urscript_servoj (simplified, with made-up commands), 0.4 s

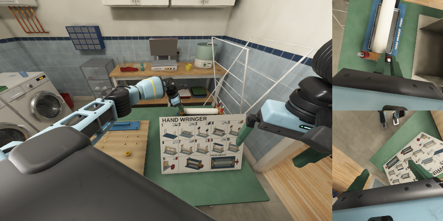R joints 101 30 -63 116 -76 114 -90, 346 -116 1193, 0 0 -100, 0 100 0, 110. L joints 90 24 -87 41 -72 63 -53, 672 208 968, 23 -43 -88, -89 -45 -1, 16. Torso joints 506. Base. Head 27 40. Camera 104 39 1441, 68 35 -64, 45 -89 0
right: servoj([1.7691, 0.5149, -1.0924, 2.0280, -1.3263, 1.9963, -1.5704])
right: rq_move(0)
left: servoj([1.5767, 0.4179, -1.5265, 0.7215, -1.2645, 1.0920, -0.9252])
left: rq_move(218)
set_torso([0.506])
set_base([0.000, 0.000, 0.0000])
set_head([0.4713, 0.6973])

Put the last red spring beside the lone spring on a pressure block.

left: servoj([1.5733, 0.4164, -1.5260, 0.7182, -1.2645, 1.0897, -0.9282])
left: rq_move(188)
set_base([0.000, 0.000, 0.0005])
